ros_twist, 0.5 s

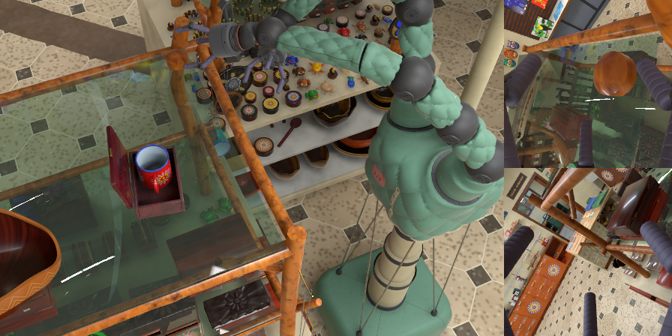R 478 -280 1480, 62 78 -7, 72 -60 -33, 102. L 668 -335 1640, 70 -58 -42, -71 -54 -45, 94. Camera 977 838 2811, -22 -53 -82, -92 39 0

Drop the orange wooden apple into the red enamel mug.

right_twist: {linear: {x: 0.001, y: -0.001, z: 0.000}, angular: {x: 0.00, y: 0.00, z: 0.00}}
right_gripper: {position: 0.102}
left_twist: {linear: {x: 0.055, y: -0.044, z: -0.061}, angular: {x: 0.01, y: 0.00, z: 0.00}}
left_gripper: {position: 0.094}
